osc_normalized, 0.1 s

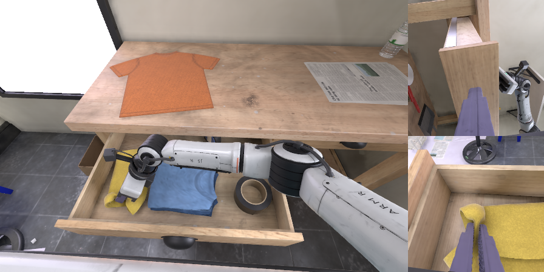R 317 278 37, -18 56 -81, 98 2 -21, 9. L 135 333 43, 92 -38 8, -8 3 100, 0. Base. Head 3 52. Camera 145 4 588, 62 3 -79, 5 -100 0

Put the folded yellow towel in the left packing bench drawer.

[0.002, 0.003, -0.005, -0.005, -0.029, 0.001, 0.91, 0.000, 0.000, 0.000, 0.000, 0.000, 0.000, 1.00, 0.000, 0.000, 0.000, 0.000, 0.000]
